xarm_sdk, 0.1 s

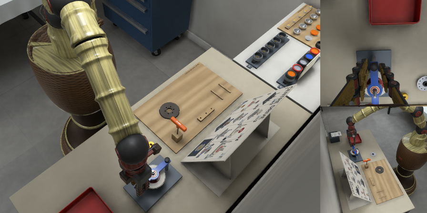R 669 -301 120, 0 0 -100, -99 13 0, 30. Base. Camera 907 -507 1039, -34 45 -83, 79 61 1
arm.set_servo_cartesian([669.2, -300.5, 120.0, -180.0, -0.3, -97.6])
arm.set_gripper_position(192)
base.move(0.0, 0.0, 0.0)

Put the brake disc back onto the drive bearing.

arm.set_servo_cartesian([668.6, -300.9, 121.4, -180.0, -0.2, -97.6])
